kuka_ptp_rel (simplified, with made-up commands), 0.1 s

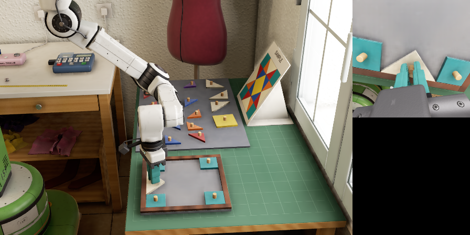R joints -4 50 82 96 -50 -100 -108, 611 -346 772, 0 0 -100, 39 -92 0, 12. Torso joints 400. Base. Camera 653 -1467 1652, 3 86 -51, 100 -5 -3

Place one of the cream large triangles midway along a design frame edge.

PTP_REL {A1 -0.25, A2 0.65, A3 -0.49, A4 0.93, A5 -0.80, A6 -0.95, A7 -0.31}
GRIP(25.5)
SET_torso({t1 -0.8})
